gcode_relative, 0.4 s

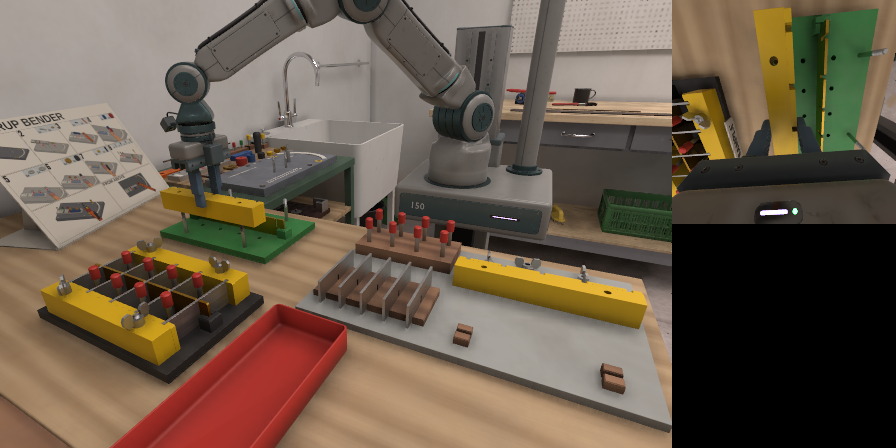R 506 -413 112, -1 0 -100, -100 1 1, 35. Base. Camera 1043 167 371, -81 -43 -40, -46 89 -3

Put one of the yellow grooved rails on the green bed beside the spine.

G91 G1 X-0.8 Y0.3 Z-6.4 A0.0 B0.0 C0.0 S0.0
